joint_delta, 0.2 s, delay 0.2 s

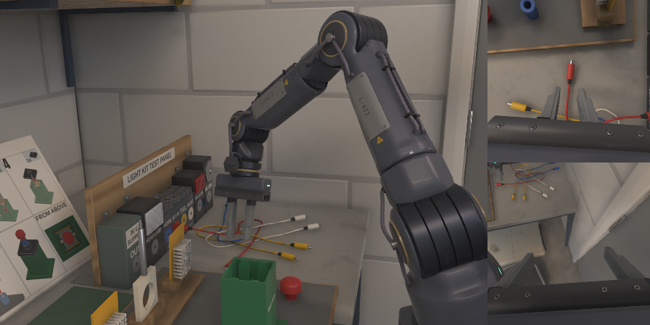R joints 75 -11 87 98 21 60 116, 431 -78 1165, 36 52 -78, 89 -43 13, 110. L joints 2 36 -47 86 -5 62 -59, 374 510 884, -27 11 -96, 38 93 0, 26. Torso joints 473. Base. Camera -634 442 1318, 96 5 -27, 5 -100 -2

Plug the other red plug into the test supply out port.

L531514496546512429468500 B500500500
